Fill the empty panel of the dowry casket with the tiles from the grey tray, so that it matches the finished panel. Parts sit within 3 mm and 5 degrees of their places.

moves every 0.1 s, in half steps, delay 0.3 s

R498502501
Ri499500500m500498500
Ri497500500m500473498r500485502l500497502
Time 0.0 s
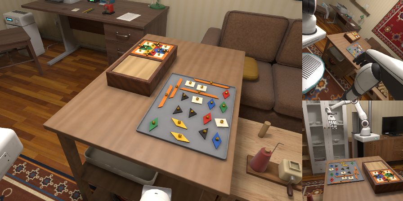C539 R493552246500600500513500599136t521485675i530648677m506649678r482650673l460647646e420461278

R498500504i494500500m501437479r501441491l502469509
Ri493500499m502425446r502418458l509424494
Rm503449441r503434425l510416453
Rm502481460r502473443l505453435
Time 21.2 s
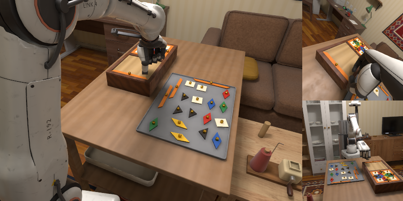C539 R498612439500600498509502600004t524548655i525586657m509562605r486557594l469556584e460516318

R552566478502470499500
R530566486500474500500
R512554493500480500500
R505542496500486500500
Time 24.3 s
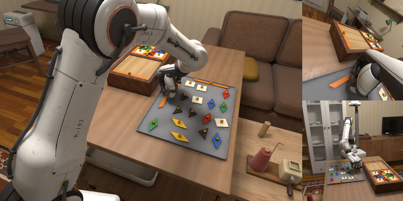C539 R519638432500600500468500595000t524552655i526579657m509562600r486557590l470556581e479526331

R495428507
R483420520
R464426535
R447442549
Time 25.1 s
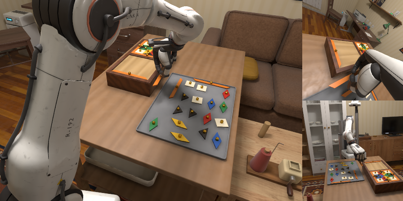C539 R510614441500600500468500595000t524552655i526579657m509562600r486558589l469556580e473522328

R422498563501502502500
R424502561
R424504561
R422506560
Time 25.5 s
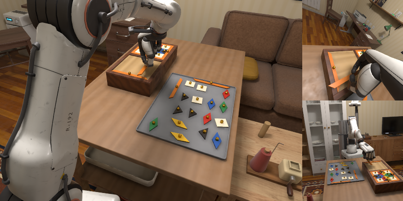C539 R494611455500600499469501595000t524552655i526579657m509562600r486558589l469556580e468523333

R428510555503502500500
R436512548
R451512538
R467510525
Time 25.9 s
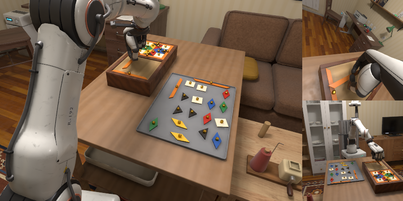C539 R477612468500600499470501595000t524552655i526579657m509562600r486558589l469556580e464527341

R480510514
R491508505
R498504501
hold
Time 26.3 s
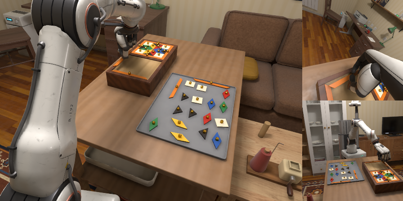C539 R467614475500600499471501596000t524552655i526579657m509562600r486558589l469556580e461531347

hold
R500502497
hold
hold
hold
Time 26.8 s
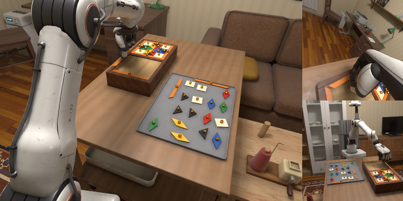C539 R466615476500600500471500596000t524552655i526579657m509562600r486558589l469556580e460531347

hold
hold
R503500497
hold
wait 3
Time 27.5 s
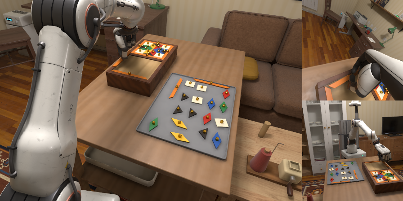C539 R467615476500600500471500596000t524552655i526579657m509562600r486558589l469556580e460531347

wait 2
R497506497505502496500
R498514494510506494500
R498516494509504495500
R499514496506502498500
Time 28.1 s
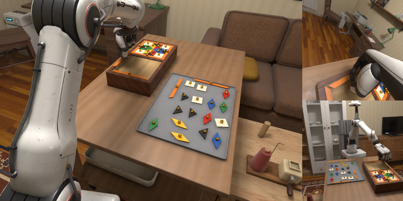C539 R467615476500600500471500596000t524552655i526579657m509562600r486558589l469556580e460531347

R500510497
R500508497
R499506496
R498504494498500501500
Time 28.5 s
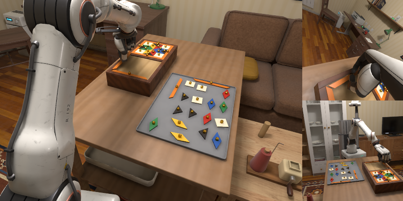C539 R466618476503600505473496596000t524552655i526579657m509562600r486558589l469556580e459529344

R496502493
R498502494497500500500
R499504496496500501500
R499506498494500502500
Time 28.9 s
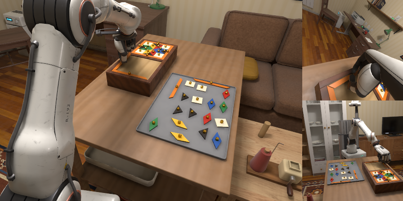C539 R466619475503600505474496596000t524552655i526579657m509562600r486558589l469556580e459529344

R502506499493500504500
R502504499494500502500
R500504500
R498502501
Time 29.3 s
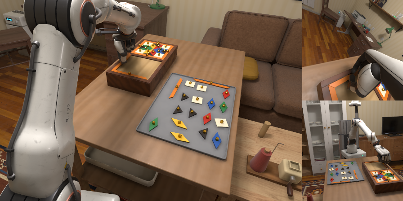C539 R466619475502600502474498596000t524552655i526579657m509562600r486558589l469556580e459529345

R496500501
hold
R497500500t500501500i500499500
Rt500499500i500501500
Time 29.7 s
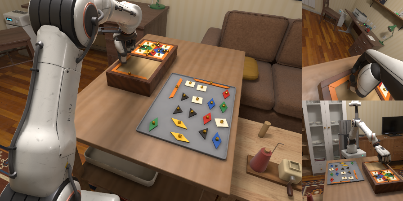C539 R466620475501600499474501596000t524552655i526579657m509562600r486558589l469556580e460531347

Rt500498500i500502500
Rt500497500i500503500
Rt500495500i499506500m500500502r500500501l500500501
Rt500497500m500500503r500500503l500500502
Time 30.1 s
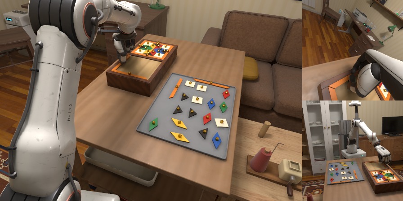C539 R465620475501600500474501596000t524552655i526579657m509562600r486558589l469556580e459531347

Rm500500503l500500502
Rm500500503r500500503l501500502
Ri500500499r500499502l501500502
Ri500499499l501499502
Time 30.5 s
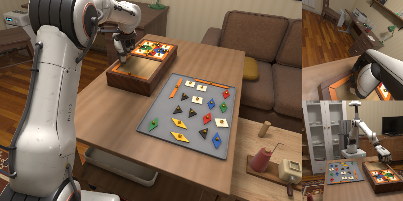C539 R465620475501600500474501596005t524547655i525585657m509562602r486558590l469556581e459531347

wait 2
R505488496
R510476494
R530466486
R550470476498498501500
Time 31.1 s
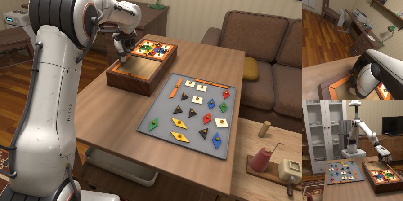C539 R465620475501600500474501596005t524547655i525586657m509561605r486557594l470555584e459531347

R572474468500496503500
R587478464
R594486460500496500500
R594494460
